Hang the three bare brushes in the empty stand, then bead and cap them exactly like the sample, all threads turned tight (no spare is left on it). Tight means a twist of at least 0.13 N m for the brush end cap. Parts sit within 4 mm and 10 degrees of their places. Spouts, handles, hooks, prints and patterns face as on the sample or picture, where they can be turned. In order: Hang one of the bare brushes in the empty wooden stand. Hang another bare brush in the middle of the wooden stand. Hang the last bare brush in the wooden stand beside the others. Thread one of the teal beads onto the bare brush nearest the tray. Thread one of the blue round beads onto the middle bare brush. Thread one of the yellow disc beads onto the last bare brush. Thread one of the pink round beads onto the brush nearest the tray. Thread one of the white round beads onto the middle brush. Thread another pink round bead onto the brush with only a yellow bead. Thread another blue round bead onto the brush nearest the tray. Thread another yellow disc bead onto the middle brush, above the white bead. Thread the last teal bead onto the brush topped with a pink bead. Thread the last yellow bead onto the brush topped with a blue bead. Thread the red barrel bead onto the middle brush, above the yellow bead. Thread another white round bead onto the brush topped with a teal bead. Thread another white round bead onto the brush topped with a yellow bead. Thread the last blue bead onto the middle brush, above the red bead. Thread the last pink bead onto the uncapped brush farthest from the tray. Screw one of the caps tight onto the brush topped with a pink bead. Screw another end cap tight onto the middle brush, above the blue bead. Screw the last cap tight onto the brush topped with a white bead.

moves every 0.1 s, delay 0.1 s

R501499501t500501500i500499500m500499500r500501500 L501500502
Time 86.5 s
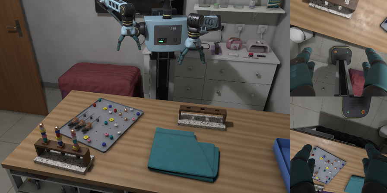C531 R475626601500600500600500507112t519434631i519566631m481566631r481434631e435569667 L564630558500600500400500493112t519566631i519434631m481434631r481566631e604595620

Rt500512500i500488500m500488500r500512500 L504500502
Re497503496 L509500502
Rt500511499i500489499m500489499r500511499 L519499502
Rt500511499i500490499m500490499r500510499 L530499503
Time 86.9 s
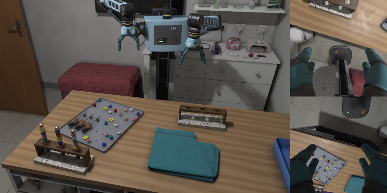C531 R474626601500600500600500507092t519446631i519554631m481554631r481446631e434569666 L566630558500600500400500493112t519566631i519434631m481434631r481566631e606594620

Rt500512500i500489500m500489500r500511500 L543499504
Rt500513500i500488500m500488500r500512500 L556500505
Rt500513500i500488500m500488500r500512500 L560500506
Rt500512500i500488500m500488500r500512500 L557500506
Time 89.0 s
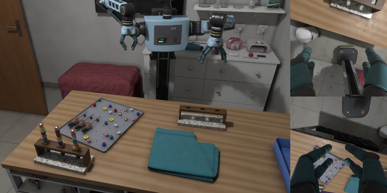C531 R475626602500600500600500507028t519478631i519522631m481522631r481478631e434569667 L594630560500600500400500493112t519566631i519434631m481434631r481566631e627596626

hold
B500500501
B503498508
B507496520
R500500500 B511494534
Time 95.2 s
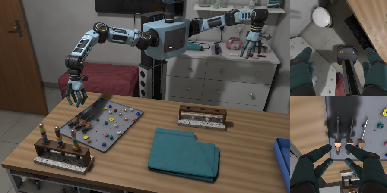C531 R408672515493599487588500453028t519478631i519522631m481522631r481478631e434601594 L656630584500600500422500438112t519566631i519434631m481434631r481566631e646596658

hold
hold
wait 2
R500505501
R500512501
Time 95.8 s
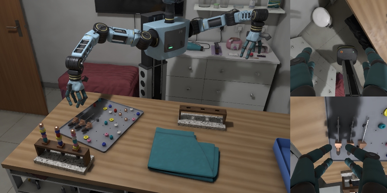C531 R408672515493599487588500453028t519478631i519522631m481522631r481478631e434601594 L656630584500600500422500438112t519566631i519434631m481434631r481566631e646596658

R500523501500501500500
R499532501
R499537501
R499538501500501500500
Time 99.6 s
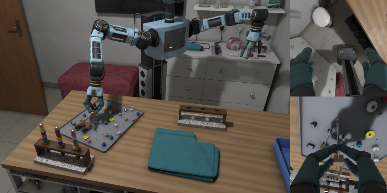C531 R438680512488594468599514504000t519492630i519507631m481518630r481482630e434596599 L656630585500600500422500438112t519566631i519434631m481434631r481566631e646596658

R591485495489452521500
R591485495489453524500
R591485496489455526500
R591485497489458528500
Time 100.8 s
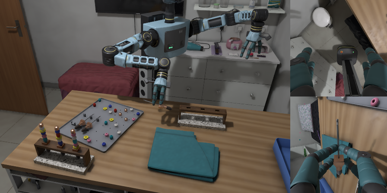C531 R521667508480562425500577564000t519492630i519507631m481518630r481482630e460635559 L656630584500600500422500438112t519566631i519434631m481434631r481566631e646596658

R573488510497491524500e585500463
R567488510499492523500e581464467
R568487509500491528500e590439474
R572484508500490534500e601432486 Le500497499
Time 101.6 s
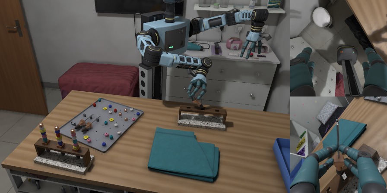C531 R569660513463539416435554554000t519492630i519507631m481518630r481483630e521613551 L656630584500600500422500438112t519566631i519434631m481434631r481566631e646595658

R573486504497470552500
R561491497497471547500
R541497489498477534500
R522503484500485520500
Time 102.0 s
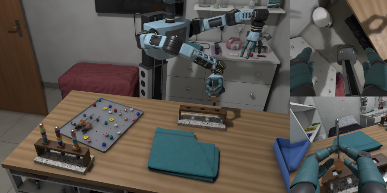C531 R590656514471520406407516532000t519492630i519507631m481518630r481482630e538608561 L656630585500600500422500438112t519566631i519434631m481434631r481566631e646595658

R508504486e501507499
R501505491501496504500e498507497
Re497506497
hold
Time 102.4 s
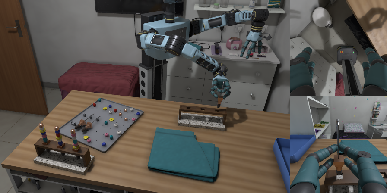C531 R596656509480515403402498520000t519492630i519507631m481518630r481482630e540610562 L656630585500600500422500438112t519566631i519434631m481434631r481566631e646595658

R499500501500499500500
hold
hold
R497503501499500499500
R496508502499499498500
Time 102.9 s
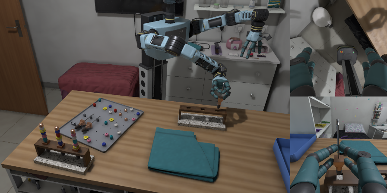C531 R596656509481515403402498519000t519492630i519507631m481518630r481482630e539610562 L656630585500600500422500438112t519566631i519434631m481434631r481566631e646595658

R496517502498499497500
R496526502
R497531501499500498500
R498531501
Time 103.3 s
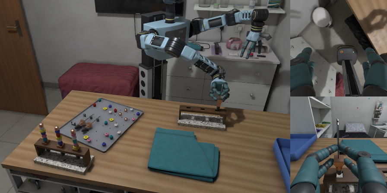C531 R595662510482514403402501518000t519492630i519507631m481518630r481482630e540614562 L656630585500600500422500438112t519566631i519434631m481434631r481566631e646595658

R499526501
R499521502
R499515501
R498512501
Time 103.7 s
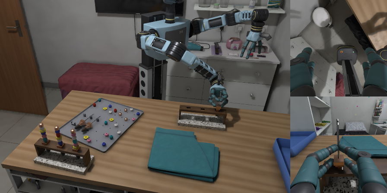C531 R595670510482513403402501519000t519492630i519507631m481518630r481482630e542619563 L656630585500600500422500438112t519566631i519434631m481434631r481566631e646595658

R498508501
hold
hold
R500500501
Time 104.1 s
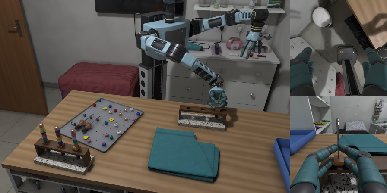C531 R595673510482513403402502518000t519492630i519507631m481518630r481482630e542621563 L656630585500600500422500438112t519566631i519434631m481434631r481566631e646595658

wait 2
Rt500508497i500487493m500486495r500514495
Rt500503499i500495498m500495499r500505499
Rt500499500i500501500m500501500r500499500
Rt500497500i500503500m500503500r500497500
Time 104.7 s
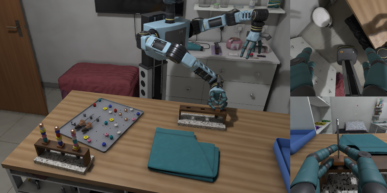C531 R595673510482513403402501518000t519491631i519508631m481519631r481481631e542621563 L656630585500600500422500438112t519566631i519434631m481434631r481566631e646595658

Rt500495500i500504500m500505500r500495500
R499499502t500487500i500515500m500509500r500491500
R500498508i500513500m500507500r500494500
R501494516500501498500i500509500m500502500r500499500
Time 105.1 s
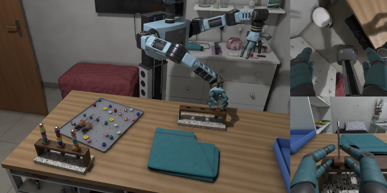C531 R595673510482514403402501518022t519480631i519519631m481527631r481474631e542621563 L656630585500600500422500438112t519566631i519434631m481434631r481566631e646595658

R503482522501506491500m500496500r500504500
R504467523501512481500m500495500r500504500
R503448517502520468500
R500433509503525458500e499470501
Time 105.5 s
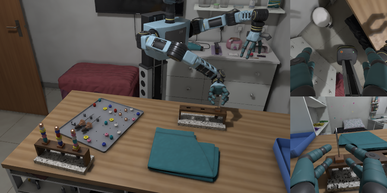C531 R596667516477517404404513525028t519478631i519522631m481524631r481477631e543619564 L656630585500600500422500438112t519566631i519434631m481434631r481566631e646595658

R491427503503527450500e487457496
R477431499503526447500e473449489
R454449498502522448500e449446479
R431469497501518451500e425449473
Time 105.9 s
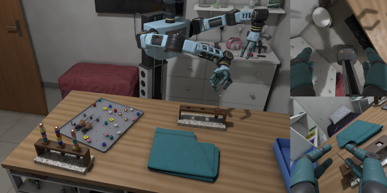C531 R593646517466536413433555550028t519478631i519522631m481523631r481478631e540607563 L656630585500600500422500438112t519566631i519434631m481434631r481566631e646595658

R414485496500515456500e405461471
R404495496501512461500e393478475
R402499497503511466500
R402501498504510469500
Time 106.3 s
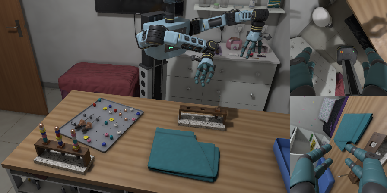C531 R564641515476553419477579557029t519477631i519522631m481523631r481478631e504592552 L656630585500600500422500438112t519566631i519434631m481434631r481566631e646595658

R403501499506511471500
R404501499508512473500
R404500499509515473500
R405500498511518473500
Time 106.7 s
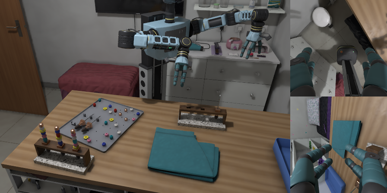C531 R538641514484563424505577563029t519477631i519522631m481523631r481478631e475598553 L656630585500600500422500438112t519566631i519434631m481434631r481566631e646595658

R405500498511523472500
R405501497512527472500
R405501497512531472500
R405501497512535473500e469555547
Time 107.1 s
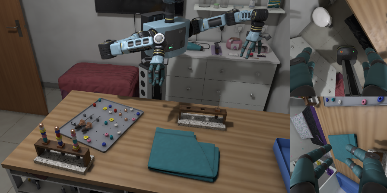C531 R506641513489578438548559565029t519477631i519522631m481523631r481478631e444623572 L656630585500600500422500438112t519566631i519434631m481434631r481566631e646595658

R405501497512538473500e479543541
R405502498512541474500e482526538
R405502498511544476500e484507533
R404501498511546478500e485492528
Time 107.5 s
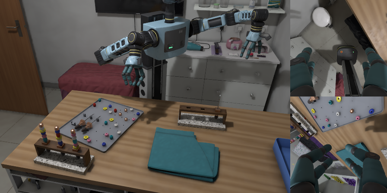C531 R477641511491588453585531543029t519477631i519522631m481523631r481478631e437633585 L656630584500600500422500438112t519566631i519434631m481434631r481566631e646595658

R404499497511547481500e487480521
R405499497512547482500e489472516
R405499497512547484500e492468510
R406500497512546486500e496465501
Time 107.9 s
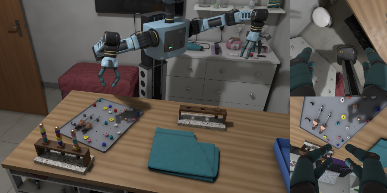C531 R451641510492594468599510504029t519477631i519522631m481523631r481478631e434629590 L656630585500600500422500438112t519566631i519434631m481434631r481566631e646595658

R411508497511543489500
R421519497510539492500
R442539499507528496500
R464557500505517499500
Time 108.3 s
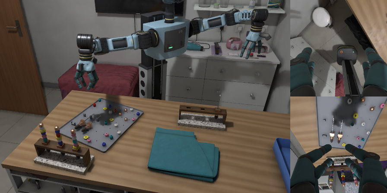C531 R424645509494598483592499461029t519477631i519522631m481523631r481478631e433620589 L656630585500600500422500438112t519566631i519434631m481434631r481566631e646596658

R482569502e497508510
R492574503e496510510
R497575503e497511509
R499572503e498509505
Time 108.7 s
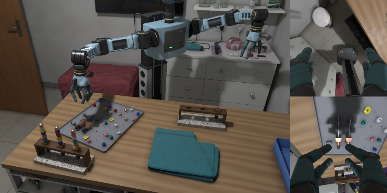C531 R418668509493599487587500451029t519477631i519522631m481523631r481478631e433622591 L656630585500600500422500438112t519566631i519434631m481434631r481566631e646596658

R499560503e500509503
R499544503499500500500
R500526502
hold
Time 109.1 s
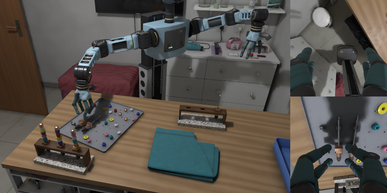C531 R418683509493599487587500451029t519477631i519522631m481523631r481478631e432624592 L656630584500600500422500438112t519566631i519434631m481434631r481566631e646595658

R500504502
hold
hold
R500505502500501500500
R501510503
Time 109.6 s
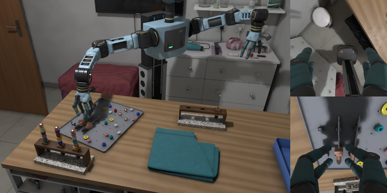C531 R418685509493599487587500451029t519477631i519522631m481523631r481478631e432625592 L656630584500600500422500438112t519566631i519434631m481434631r481566631e646595658

R502516503
R502518502
R501518502
R500516502
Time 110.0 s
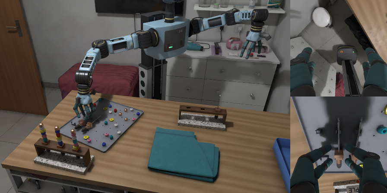C531 R418691509493599487587500451029t519477631i519522631m481523631r481478631e433625592 L656630584500600500422500438112t519566631i519434631m481434631r481566631e646595658

R500511502
hold
hold
hold
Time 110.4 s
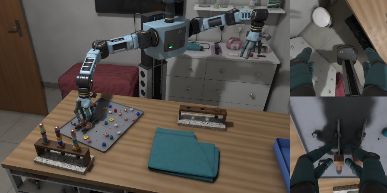C531 R418694510493599487587500451029t519477631i519522631m481523631r481478631e433625591 L656630584500600500422500438112t519566631i519434631m481434631r481566631e646595658

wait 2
R500499501t500504500i500495500m500496500r500505500
hold
Rt500504500i500495500m500496500
Rt500504500i500495500m500501500r500499500
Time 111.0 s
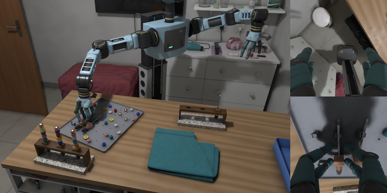C531 R418694510493599487587500451023t519480631i519519631m481520631r481481631e433625591 L656630584500600500422500438112t519566631i519434631m481434631r481566631e646595658

Rt500504500i500495500m500501500r500499500
Rt500504500i500495500
Rt500504500i500495500
Rt500504500i500495500
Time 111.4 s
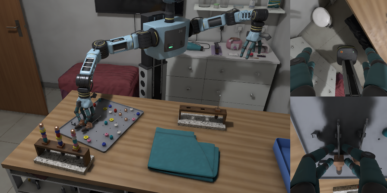C531 R418694509493599487587500451013t519485631i519514631m481521631r481480631e433625591 L656630584500600500422500438112t519566631i519434631m481434631r481566631e646595658

Rt500504500i500495500
Rt500504500i500495500
Rt500504500i500495500
Rt500504501i500499500
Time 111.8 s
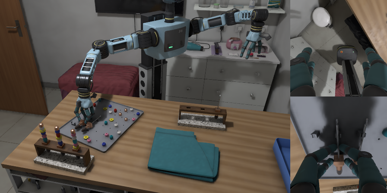C531 R418694509493599487587500451002t519490631i519508632m481521631r481480631e433625591 L656630584500600500422500438112t519566631i519434631m481434631r481566631e646595658

Rt500502499i500495498m500496499r500505499
R500498501t500506497i500488494m500489497r500512497
R500492501t500509494i500481490m500482494r500518493
R501484501t500510495i500481490m500483494
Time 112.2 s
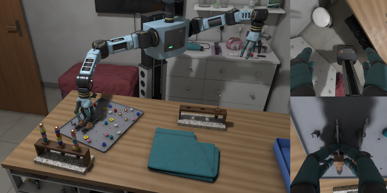C531 R418694509493599487587500451000t519492630i519507631m481519631r481482631e433625591 L656630584500600500422500438112t519566631i519434631m481434631r481566631e646595658

R507475501499496501500
R515470501497491502500
R532472500495481505500e495499516
R548477500492470508500e494500520
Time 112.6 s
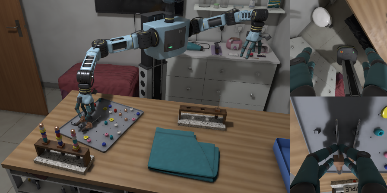C531 R420687509492599485589500455000t519492630i519506631m481518631r481483631e432624593 L656630584500600500422500438112t519566631i519434631m481434631r481566631e646595658

R564482499490460512500e495502518
R573483499488454514500
R579484498488450517500
R581484499488449519500
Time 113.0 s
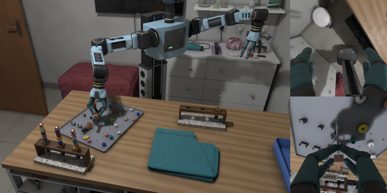C531 R442681508489594468599512501000t519492630i519506631m481518631r481483631e430624600 L656630584500600500422500438112t519566631i519434631m481434631r481566631e646595658

R582484499489449522500e501495494
R582484500489449524500
R582484500489451527500
R582485501489454528500
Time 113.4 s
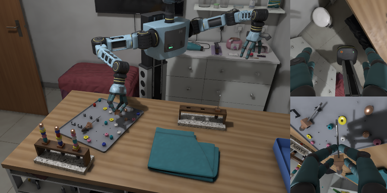C531 R468676507487586451578539548000t519492630i519506631m481519631r481483631e431622597 L656630584500600500422500438112t519566631i519434631m481434631r481566631e646595658

R582485503488458530500
R582485505488462531500
R582485507488467531500
R581484508488472531500
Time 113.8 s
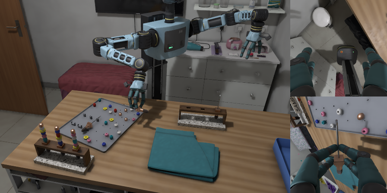C531 R493671507484574435535566567000t519492630i519506631m481519631r481483631e437619582 L656630584500600500422500438112t519566631i519434631m481434631r481566631e646595658

R581485509489477530500
R581484510490481530500
R582484512493485530500e579508432
R582484514495488531500e591505439
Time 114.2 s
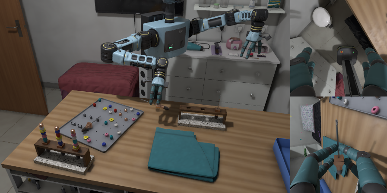C531 R518666509478561424495578563000t519492630i519506631m481519631r481483631e455622561 L656630584500600500422500438112t519566631i519434631m481434631r481566631e646595658

R582484515497488534500e603495449
R582484517499488539500e612479462 Le499500498
R582484518500485544500e617463478
R581482519499481550500e621451497
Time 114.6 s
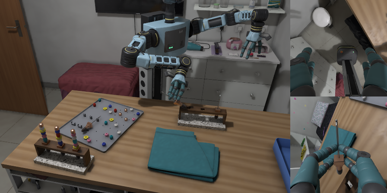C531 R543662514467549419457569559000t519492630i519506631m481519631r481483631e488618547 L656630584500600500422500438112t519566631i519434631m481434631r481566631e646595658

R579482518498475555500e614450514
R576482516497471559500e599460525
R567486509496468556500e575472527
R555491500496469550500
